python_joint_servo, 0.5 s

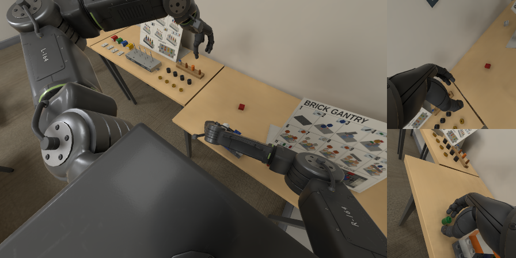R joints 60 -3 -107 85 23 -60 76, 401 176 801, 0 0 -100, 82 57 0, 27, tips 13 18 104, 20 58 106, 5 58 105, -8 34 55, -18 33 50. L joints 117 74 -106 114 81 -64 33, 512 311 1133, 0 0 -100, -98 17 0, 44, tips 13 -11 105, 20 -67 105, 5 -68 105, -8 -33 55, -18 -33 50. Torso joints 771. Base. Camera 105 42 1423, 38 29 -88, 61 -79 0
right.servo_j([1.048, -0.045, -1.859, 1.480, 0.403, -1.052, 1.328])
right.gripper.move(0.027)
right.move_thumb(0.013, 0.018, 0.104)
right.move_index(0.020, 0.058, 0.106)
right.move_middle(0.005, 0.058, 0.105)
right.move_ring(-0.008, 0.034, 0.055)
right.move_little(-0.018, 0.033, 0.050)
left.servo_j([2.040, 1.291, -1.851, 1.981, 1.422, -1.118, 0.567])
left.gripper.move(0.044)
left.move_thumb(0.013, -0.011, 0.105)
left.move_index(0.020, -0.067, 0.105)
left.move_middle(0.005, -0.068, 0.105)
left.move_ring(-0.008, -0.033, 0.055)
left.move_little(-0.018, -0.033, 0.050)
torso.move(0.771)
base.move(0.000, 0.000, 0.000)

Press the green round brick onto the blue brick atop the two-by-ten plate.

right.servo_j([1.034, -0.042, -1.848, 1.478, 0.392, -1.055, 1.317])
right.gripper.move(0.010)
right.move_thumb(0.012, 0.026, 0.105)
right.move_index(0.020, 0.046, 0.106)
right.move_middle(0.005, 0.048, 0.106)
right.move_little(-0.017, 0.033, 0.050)
left.servo_j([2.041, 1.291, -1.851, 1.981, 1.423, -1.119, 0.567])
left.move_ring(-0.008, -0.034, 0.055)
left.move_little(-0.017, -0.033, 0.049)
torso.move(0.770)
